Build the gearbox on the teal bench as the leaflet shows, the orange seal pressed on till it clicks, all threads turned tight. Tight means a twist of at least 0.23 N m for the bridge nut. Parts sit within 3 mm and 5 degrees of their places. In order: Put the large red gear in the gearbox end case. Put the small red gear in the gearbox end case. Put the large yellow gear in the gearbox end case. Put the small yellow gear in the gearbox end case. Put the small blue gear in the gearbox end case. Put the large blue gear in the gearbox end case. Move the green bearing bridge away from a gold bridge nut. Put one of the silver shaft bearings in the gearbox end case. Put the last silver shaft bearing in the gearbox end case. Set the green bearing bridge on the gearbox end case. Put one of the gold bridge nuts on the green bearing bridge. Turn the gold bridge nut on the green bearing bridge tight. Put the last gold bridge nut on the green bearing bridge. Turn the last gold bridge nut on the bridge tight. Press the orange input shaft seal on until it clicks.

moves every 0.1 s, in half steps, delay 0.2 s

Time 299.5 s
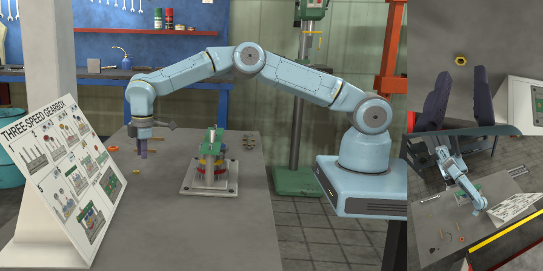C516 R455599540501600500551500414029e532527554

R494506501500500500500
hold
hold
R501508504500492500500
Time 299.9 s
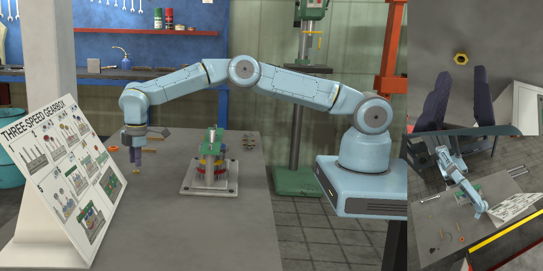C516 R451604540500600500557500418029e529535552

R502516508500482500500
R500524510500478500500
R500526510500478502500
R500526508500484500500
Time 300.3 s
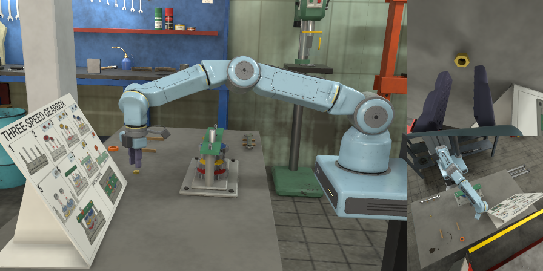C516 R451606540501600500562500422029e529536552

R499522506500490500500
R498514502
hold
hold
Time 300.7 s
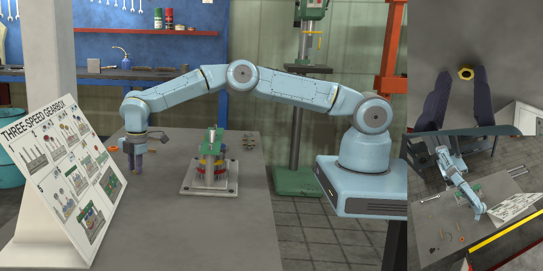C516 R451611542500600500571500429029e528538554

R500500500500500500479
hold
hold
hold
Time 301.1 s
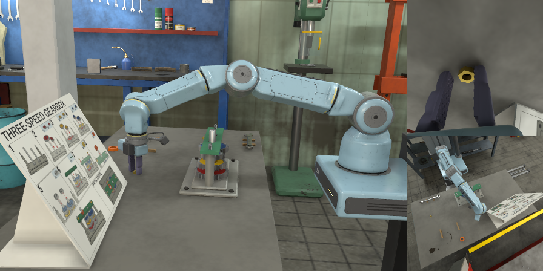C516 R451612542500600500572500430022e528539554

hold
hold
hold
hold
